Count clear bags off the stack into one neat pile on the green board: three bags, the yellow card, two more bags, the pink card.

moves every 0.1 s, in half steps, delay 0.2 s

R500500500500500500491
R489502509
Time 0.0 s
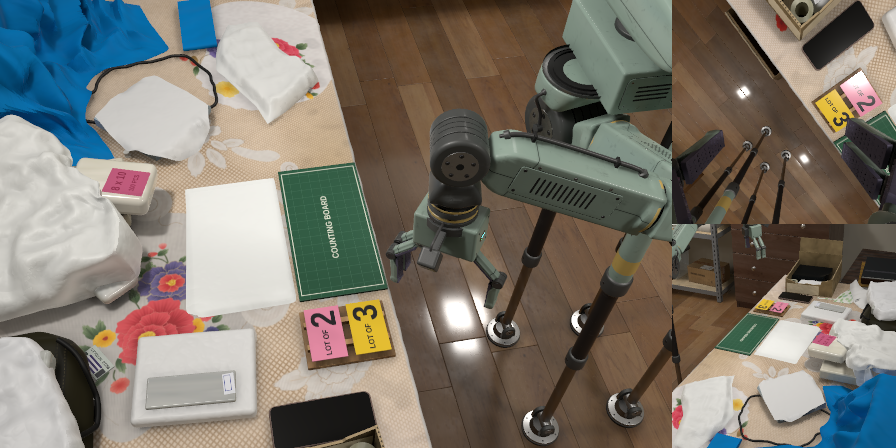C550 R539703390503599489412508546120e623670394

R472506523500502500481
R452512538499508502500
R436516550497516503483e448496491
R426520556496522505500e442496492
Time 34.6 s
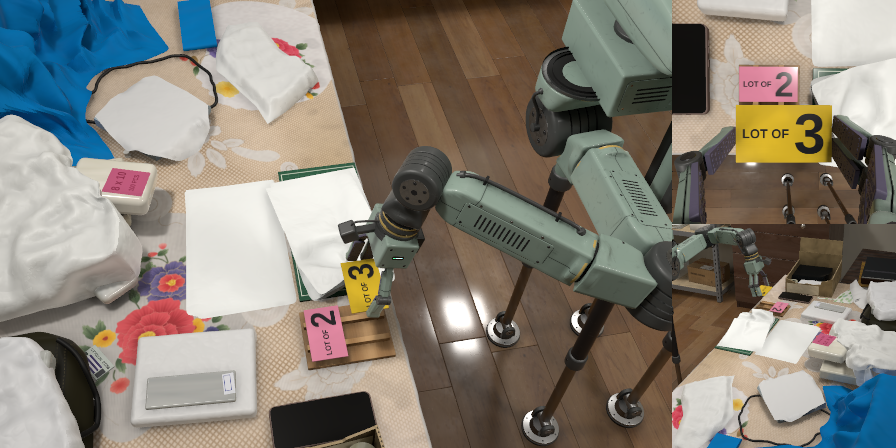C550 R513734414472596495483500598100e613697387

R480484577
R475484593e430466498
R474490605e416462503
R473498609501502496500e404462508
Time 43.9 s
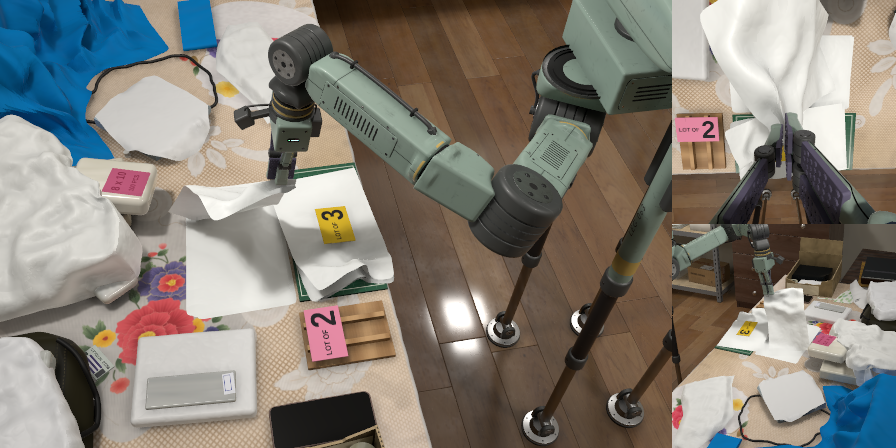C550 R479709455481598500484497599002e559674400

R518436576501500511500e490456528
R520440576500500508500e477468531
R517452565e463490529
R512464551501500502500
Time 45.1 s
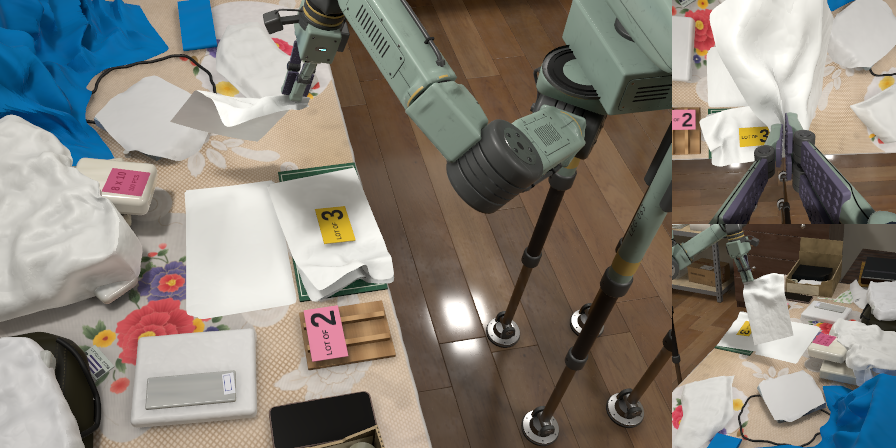C550 R485688479470595501484494599002e552663410

R548494585497506474500e461468557
R560498588499508468500e455474562
R567506580499508468500e459484555
R565520548499506475500e478498527
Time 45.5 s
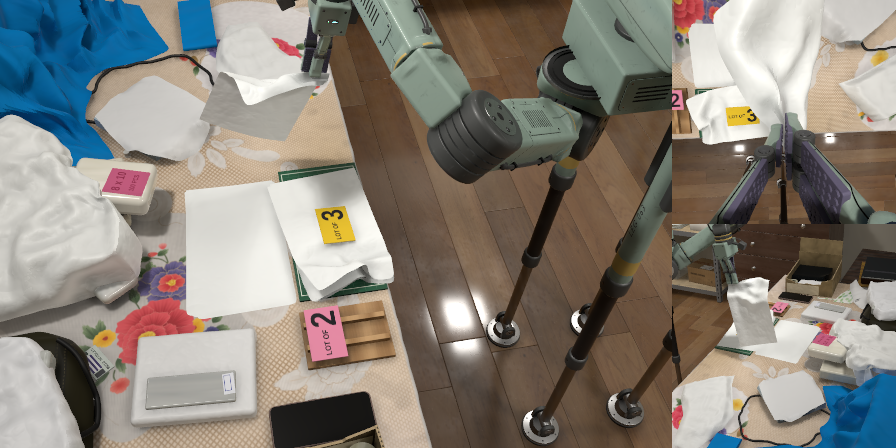C550 R496687498486599501488498599002e544657422

R557530512499504483500e495512494
R545542465501502490500e518528457
R533550428e537542429
R525552405e551552417
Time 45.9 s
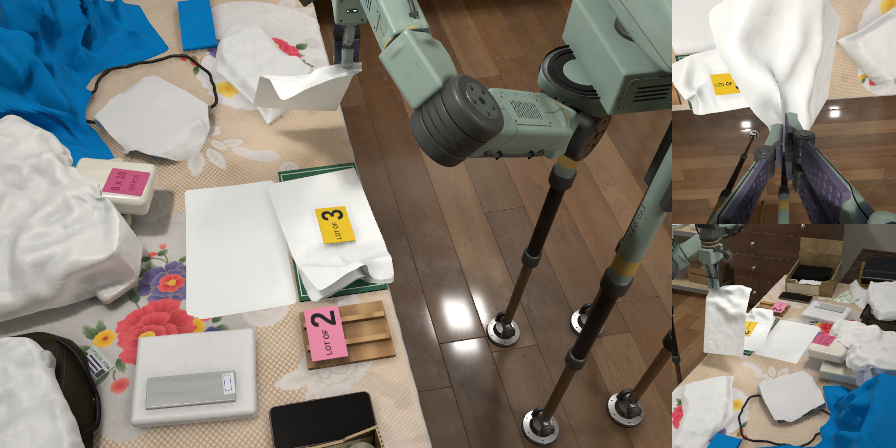C550 R507691503499600500491500600002e541657425

R519550399e558552421
R516548401e562552428
R518548401e577536437
R517548403e589522442
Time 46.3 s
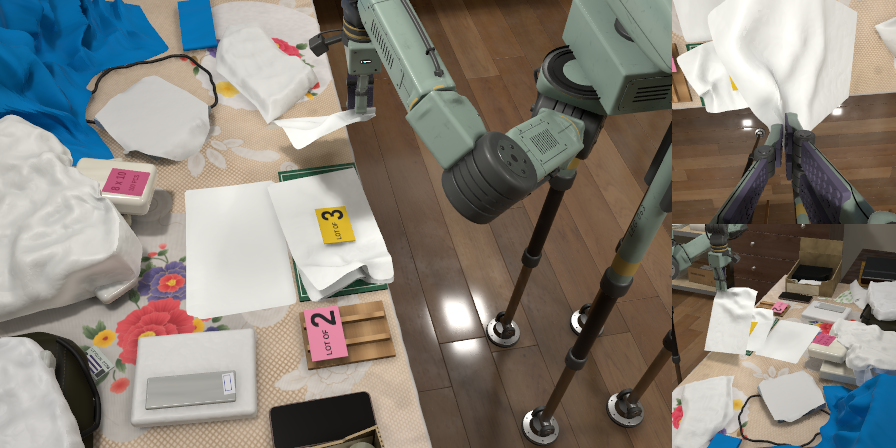C550 R512702483500600501491499600002e551667408

R517552403e590526449
R515558404e593520458
R515564413e587526465
R514572421e571542470
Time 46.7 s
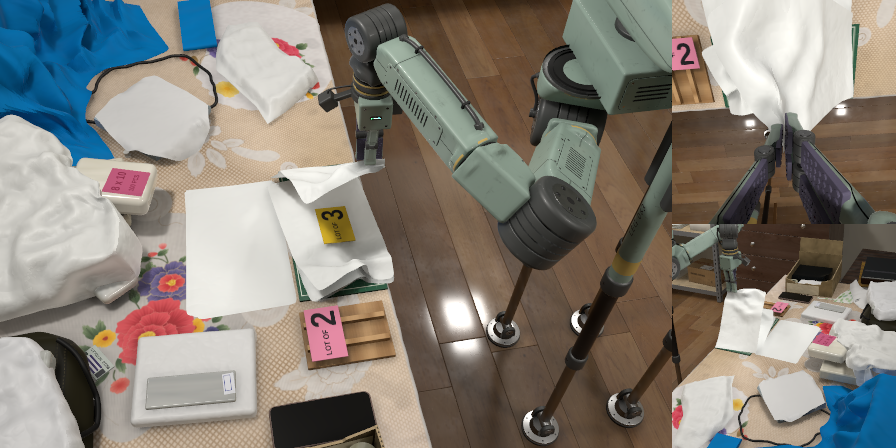C550 R516715460500600501491499600002e574675393

R512584431e558558473
R510592445e545560480
R508598459e535558485
R506598473e526552491
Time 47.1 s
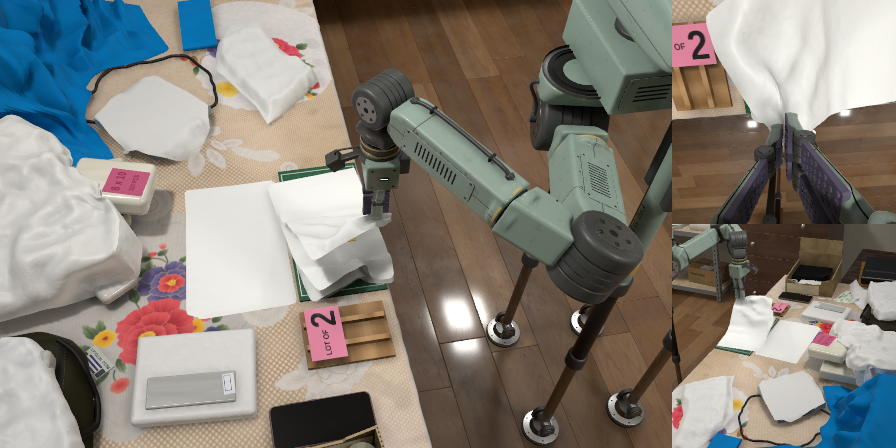C550 R519730446500600501491499600002e585683389

R503594482e516546494
R500572492
R501554498500500500540
R500530500500500500540
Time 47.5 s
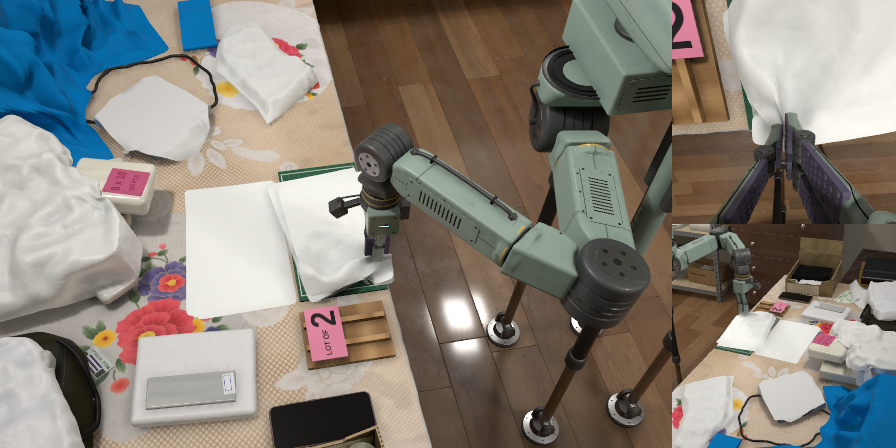C550 R520752441500600500491500600002e591697386

R500520500500500500540
R500508500500500500540
R500502500500500500538
hold
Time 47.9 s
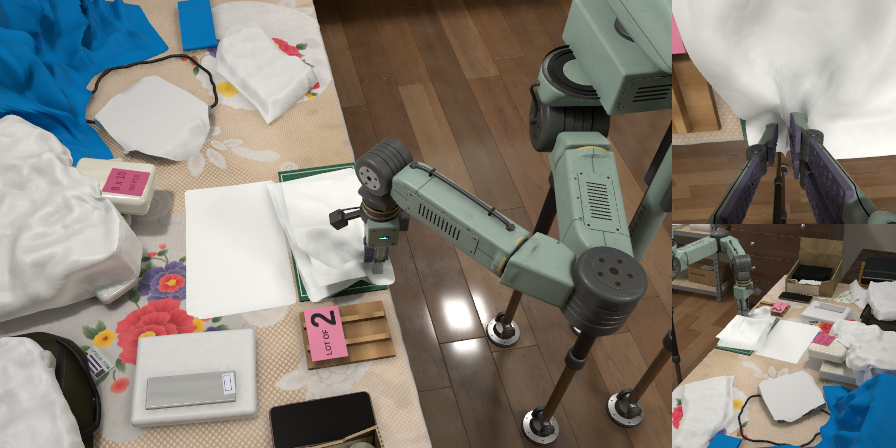C550 R520755441500600500491500600018e592699386

hold
hold
hold
hold
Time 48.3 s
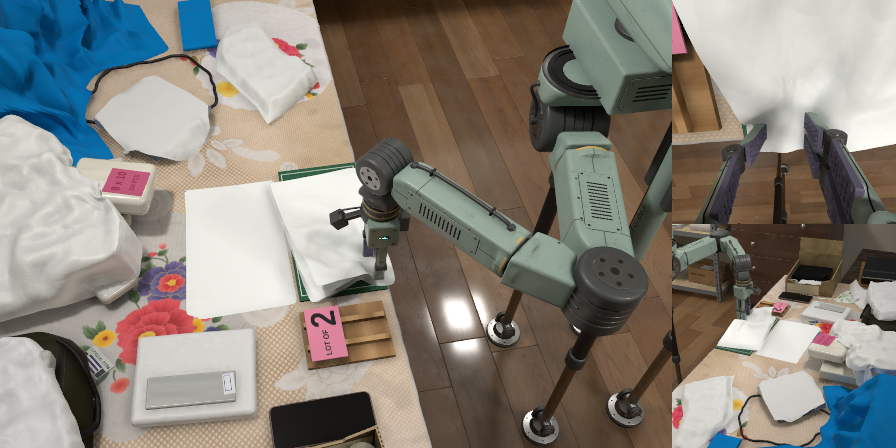C550 R520755440499600500491500600050e592699386

hold
hold
R496480501
R490456499
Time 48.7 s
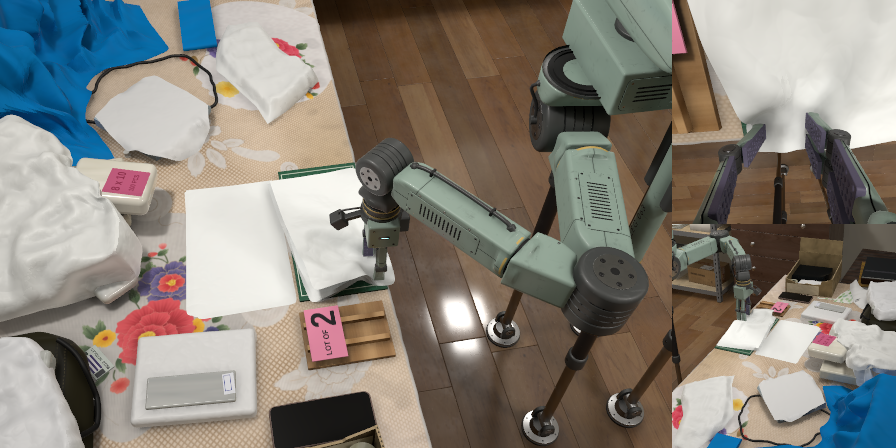C550 R520755440499600500491500600050e592699386

R471436494497498503500
R451428488495498509500e473460507
R428430483495496517500e471460508
R414442480493494523494e468468510
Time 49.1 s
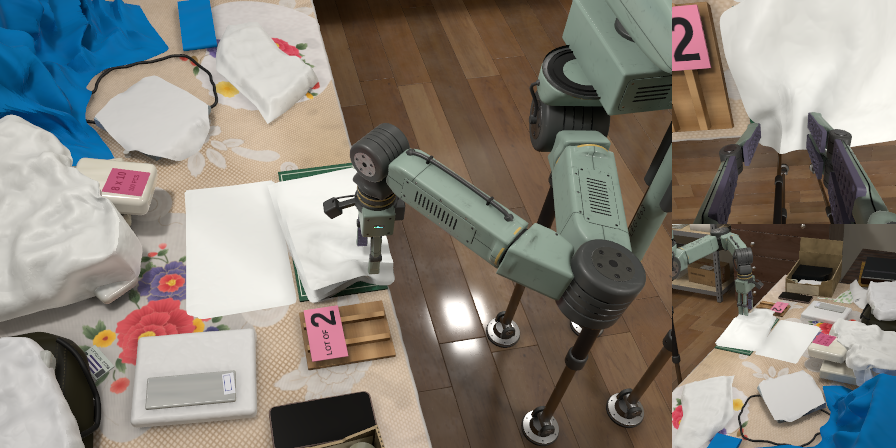C550 R514744439497600499490501600052e588693387

R405456477492494527500e466480509
R401468476490494528500e467492507
R397482475490494526500e460498509
R395492474493496523500e455500512
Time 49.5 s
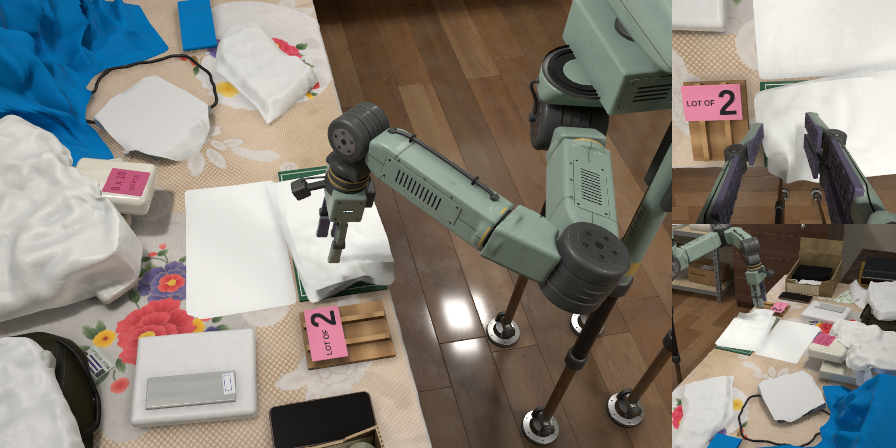C550 R497734435482598494486504599046e583689388

R399506475496498515500e451506513
R410520478498498508500e448514514
R436534484e459520511
R465536492e480520505
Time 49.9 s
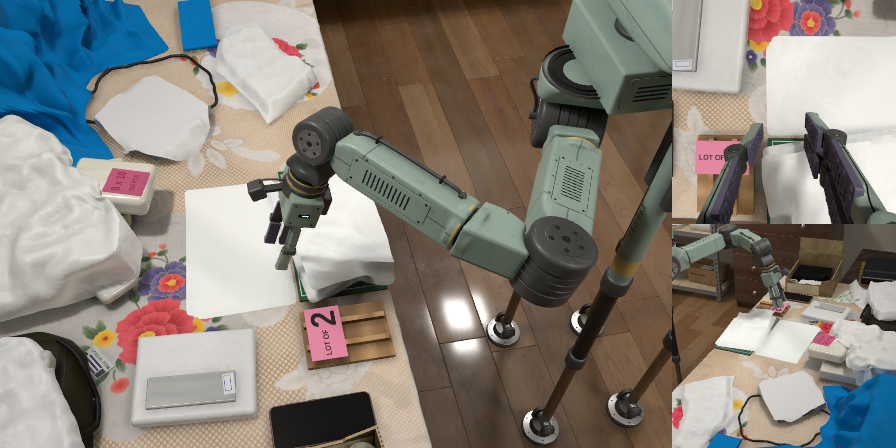C550 R473734429469595489483506598046e570689391

R485524496e494514500
Re500502500
R500502500499500502500
hold
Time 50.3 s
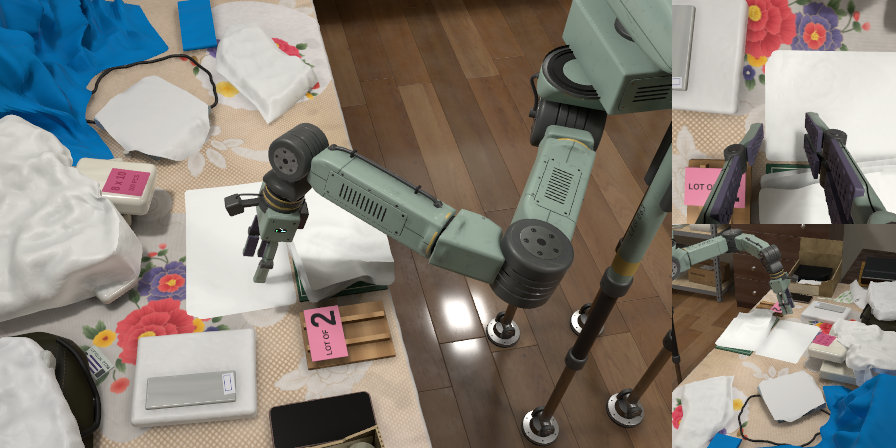C550 R468739428469594489482506598046e567692392

R502502501500500500500
R508518502503500490500
R515534504506500481500
R515540504510500474500
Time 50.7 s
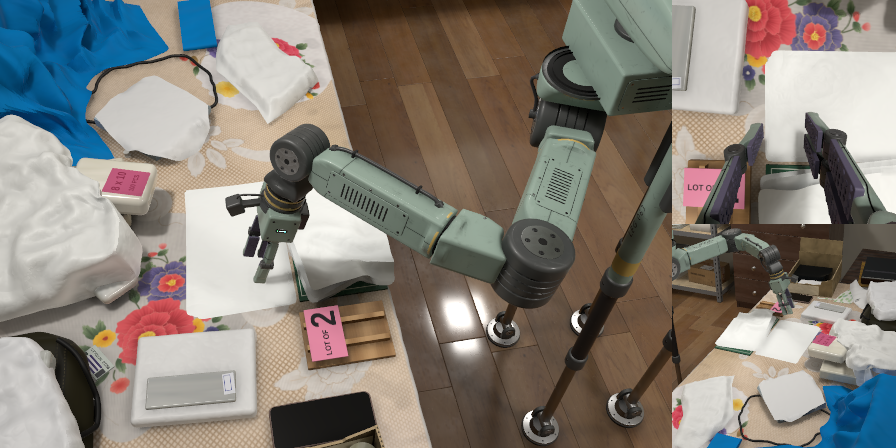C550 R469739428469594489482506598046e567692392

R515538504511500470500
R513540506511502468500
R513546506511502470500
R510546503507500481500e481514509
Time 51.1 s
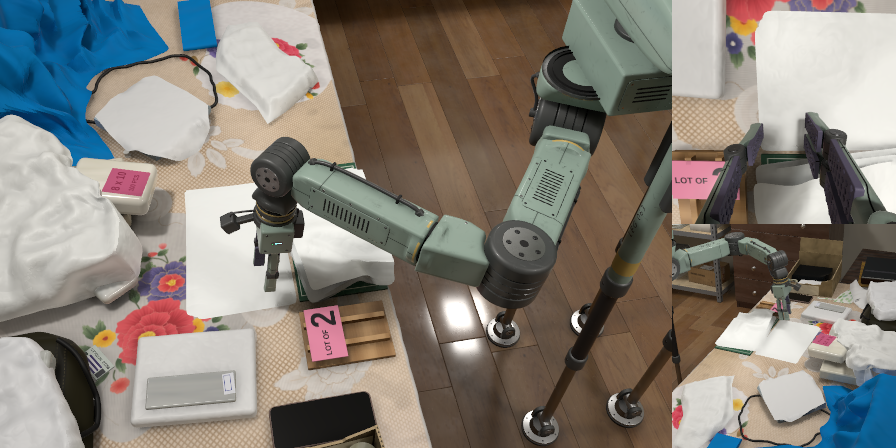C550 R472748429488599496483502599046e562695394

R504540501e491514504
R501522498
R500508500500500500500
hold
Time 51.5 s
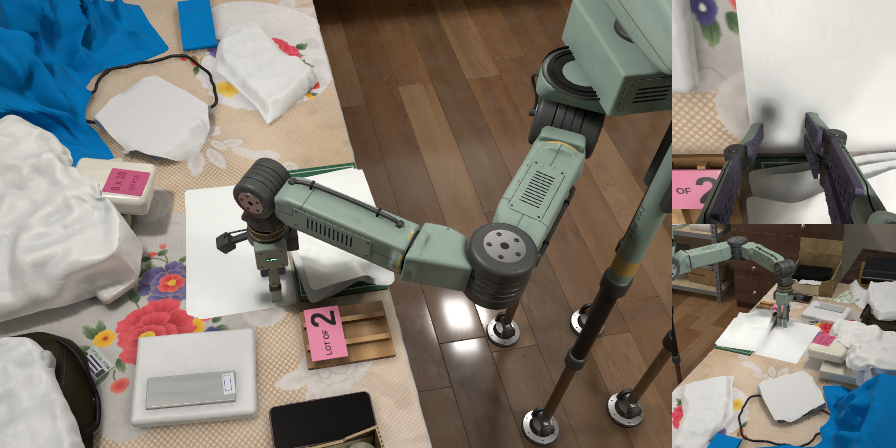C550 R474756430500600500484500599046e558698396

hold
R500502500500500500490
R500502500500500500490
R500502500500500500490
R500502500500500500490
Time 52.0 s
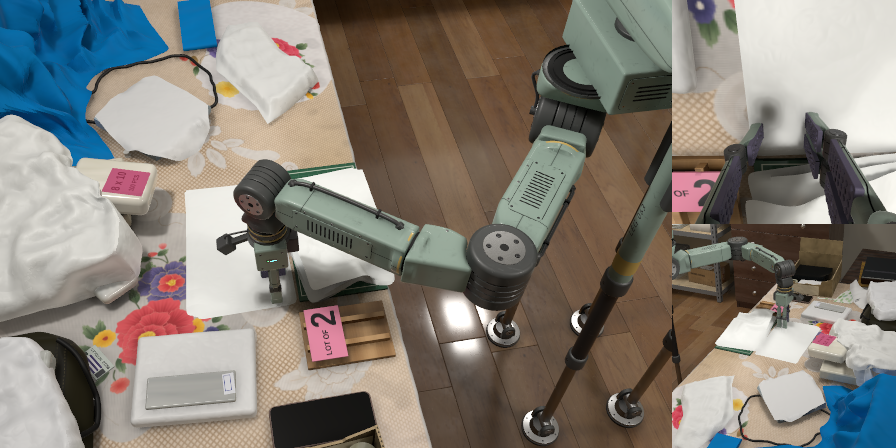C550 R474757430500600500484500599046e558699396

hold
hold
R500502500498500499495
hold
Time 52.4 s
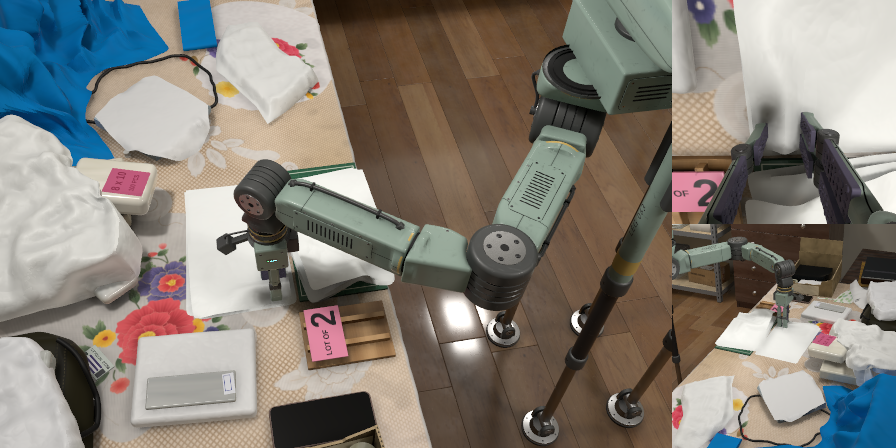C550 R474756430500600501484499599036e558699396

R500502500500500500500
hold
hold
hold
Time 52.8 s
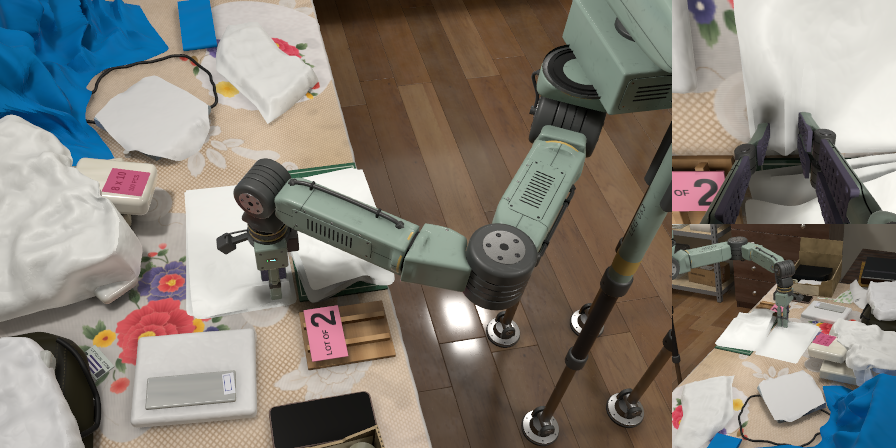C550 R474756430500600500484500599031e558699396

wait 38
R500502500500500500490
R500504500500500500490
R500506500500500500490
R500506500500500500490
R500506500500500500490
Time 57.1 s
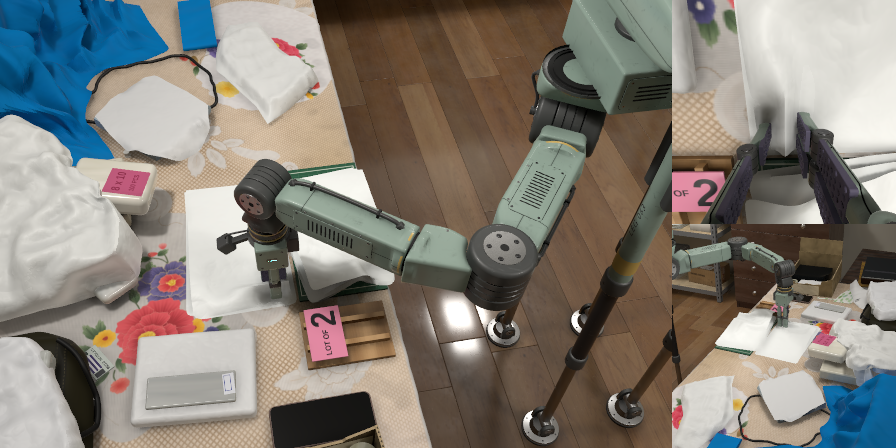C550 R474756430500600500484500599025e558699396

R501506498500500500491
hold
R500504500
hold
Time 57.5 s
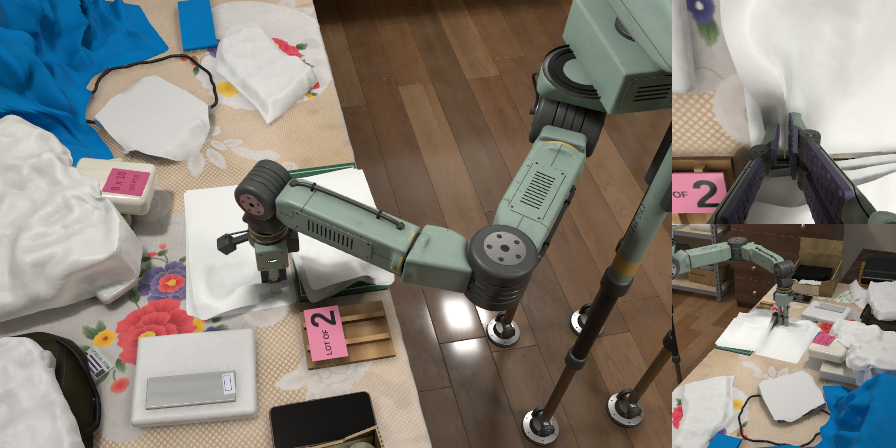C550 R474757430499600500484500599007e558699396

hold
hold
R499482502501500498495
R501458504
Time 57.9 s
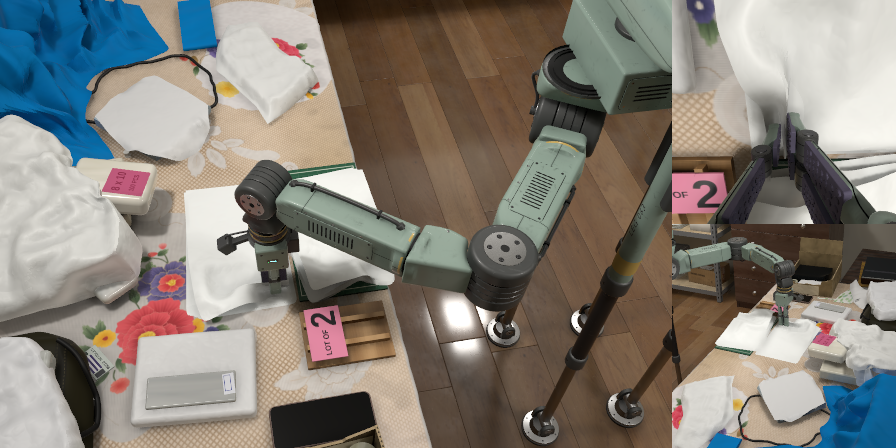C550 R474757430499600500484500599007e558699396

R503430511499500502500e501462502
R505414520e498452506
R506406531499500504500e498450508
R507406540500500506500e500456506
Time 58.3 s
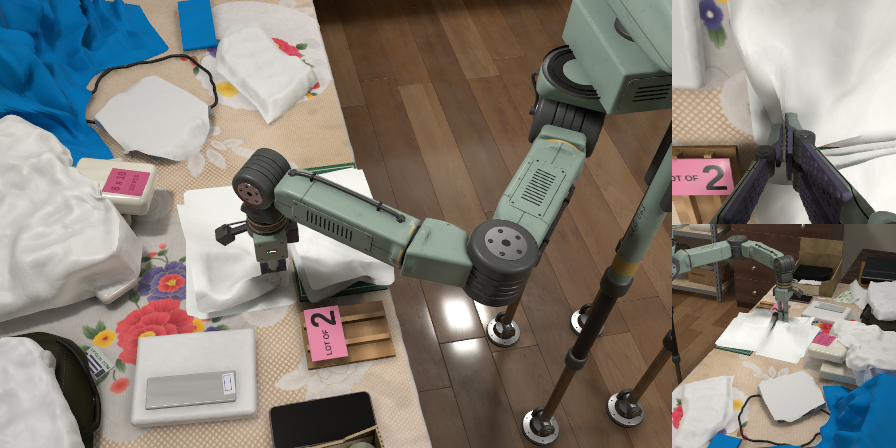C550 R474746431499600500484500599002e558692397

R511408549501500511500e505456506
R512414553501500513500e507458506
R513414558500500515500e506458508
R511418562502500515500e504462509
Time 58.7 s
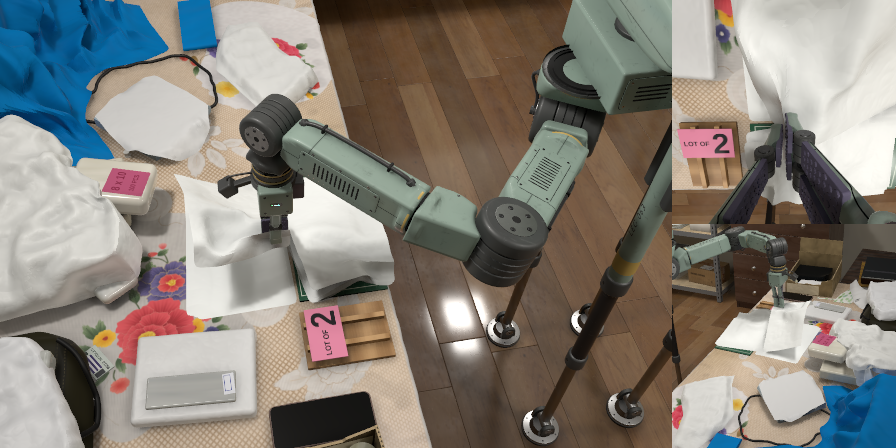C550 R476729439494600500484499599002e558685398

R514420567501500517500e501462511
R514426567501500517500e498462514
R517428571502500515500e494458519
R518432574501500513500e491458523
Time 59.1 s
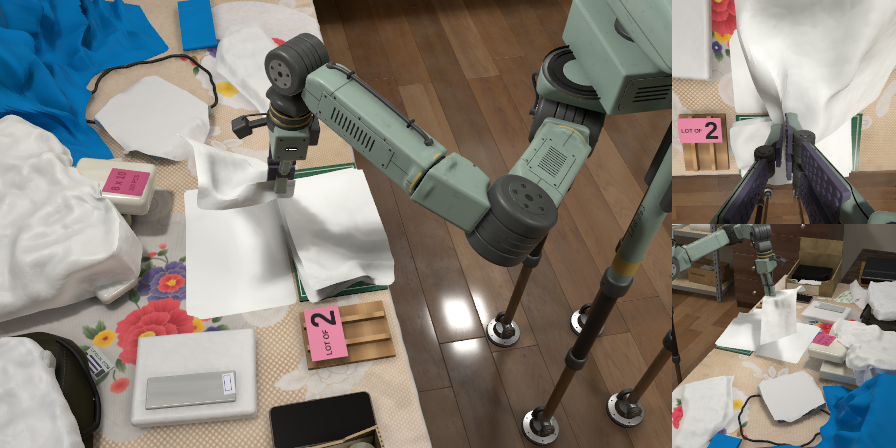C550 R479709454481598500484497599002e559674400

R518436576501500511500e486458527
R518440576502500509500e483458530
R517452565e483464529
R515466550501500502500
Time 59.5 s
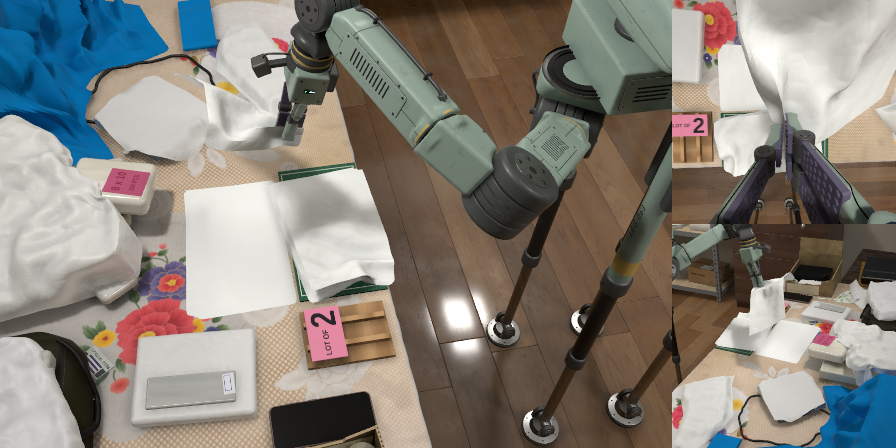C550 R482696468472596501484495599002e557667404

R509482527
hold
hold
R498500499
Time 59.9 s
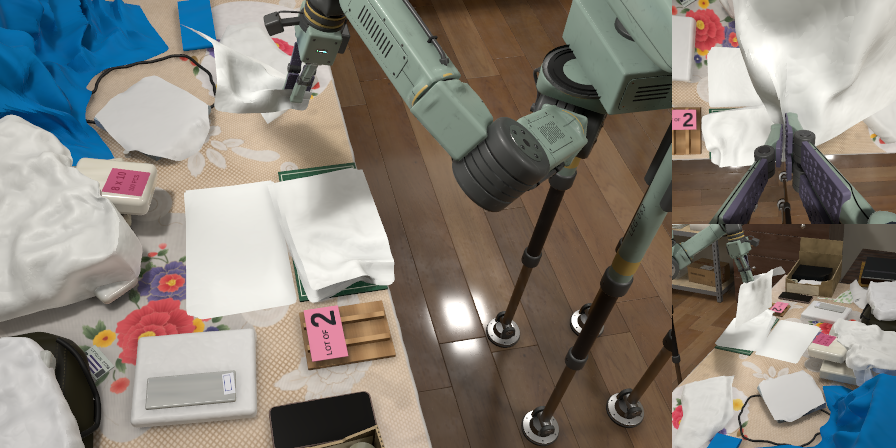C550 R485688479470595501484494599002e554661409

hold
R501500502
R509498519499502498500
R521494543499502496500
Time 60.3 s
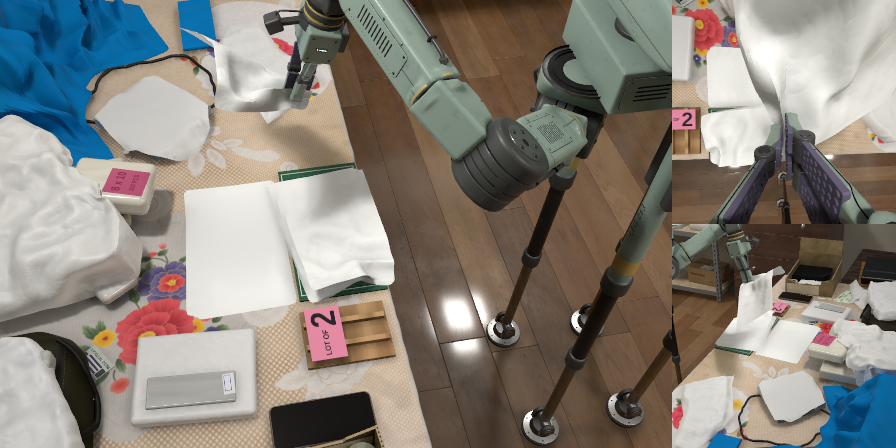C550 R485688479470595501484494599002e554661409

R534490568498502487500
R547490584498504477500e440494556
R558498589498506470500
R565506592499508466500
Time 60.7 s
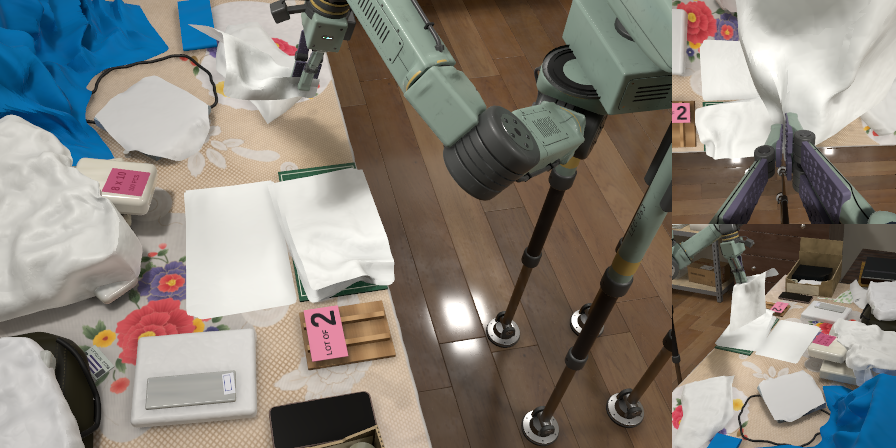C550 R491687489476597500485496599002e547659417

R566516567500506473500e470494539
R561526532501504482500e492506506
R550540479501502488500e514524467
R536548433e533538435
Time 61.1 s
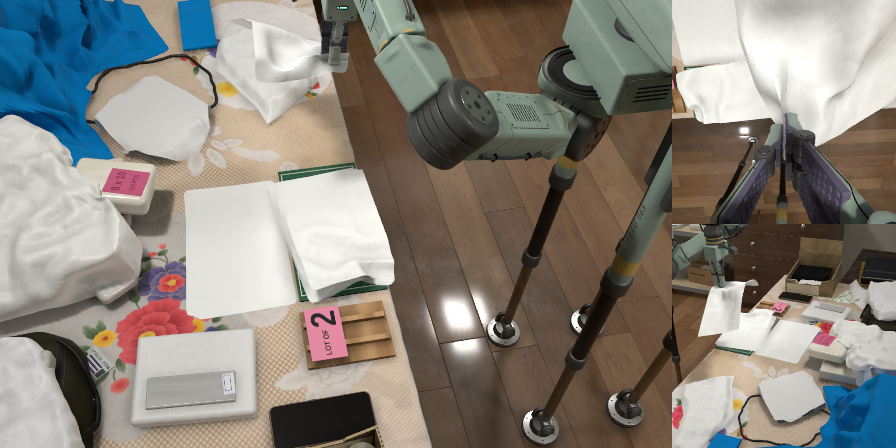C550 R504689504496600500489500599002e540658425

R526552410e559534419
R522552396e567538419
R517550388e567548426
R515548388e576544430
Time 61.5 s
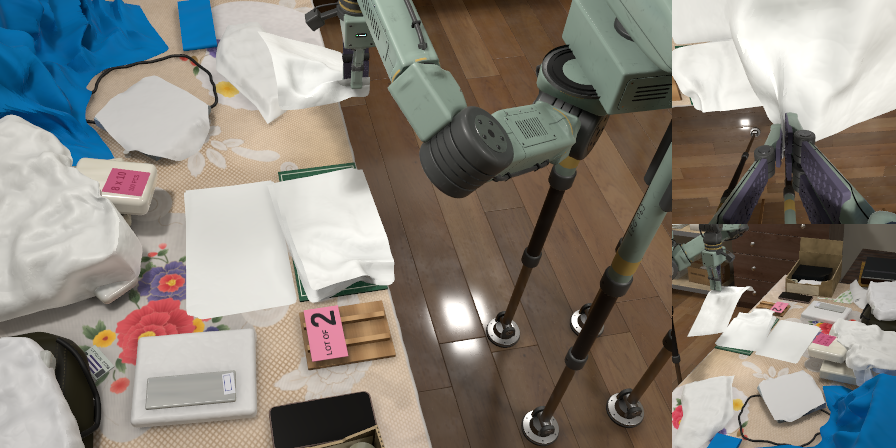C550 R511699492499600501490499599002e550666410

R517552388e585538437
R517554388e599520445
R516558394e599522453
R515564404e592524462
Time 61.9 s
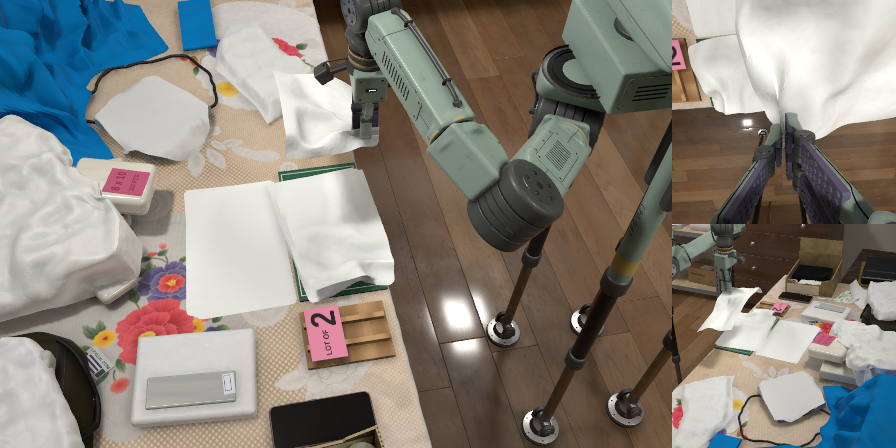C550 R514708473500600501490499599002e562673399

R514574417e585520473
R513580427e571530477
R511592439e554546480
R507598454e539558482
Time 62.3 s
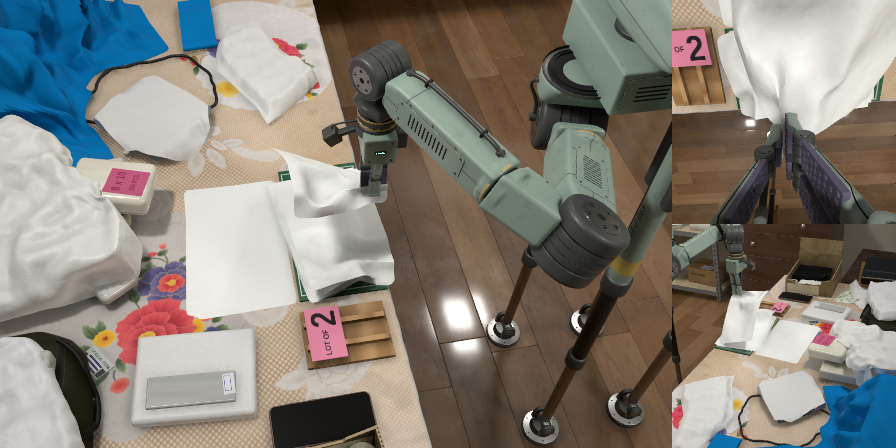C550 R518724450500600501489499599002e585680389

R504598470e524552488
R503596482e515548492
R502576492e508540494
R501556496499500502540e505530497
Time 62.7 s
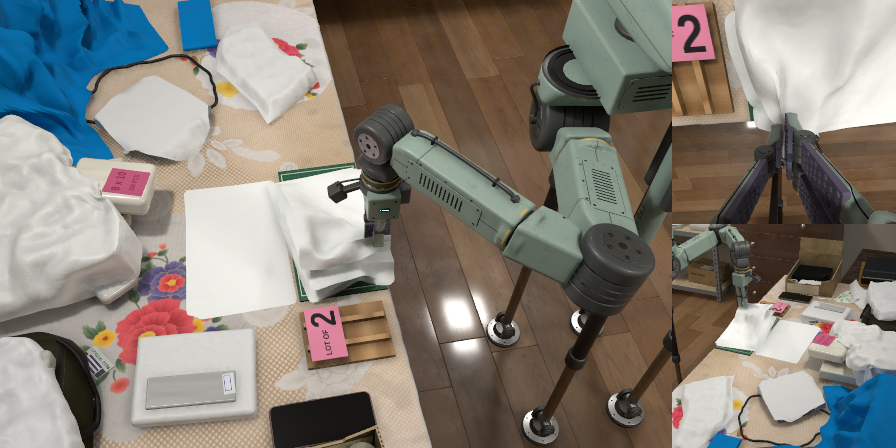C550 R519745441500600501489499599002e591692386

R501532498500500500540
R500514500500500500540
R500504500500500500540
R500504500500500500539
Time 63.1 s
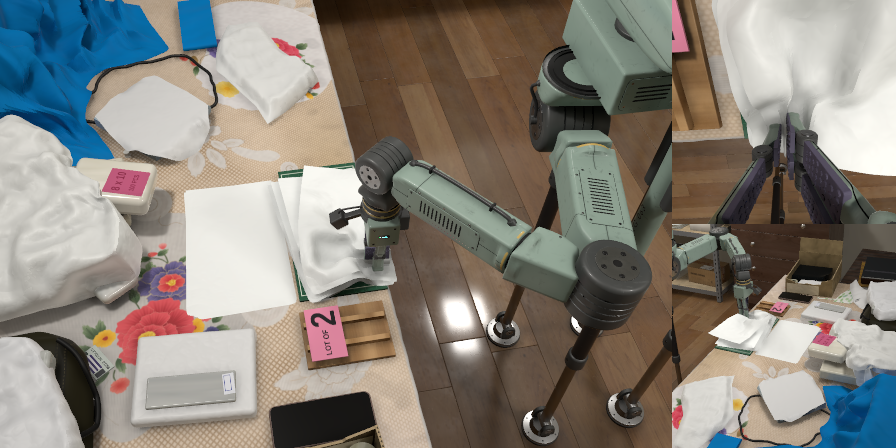C550 R520755441500600500489500599008e592696386

hold
hold
hold
hold
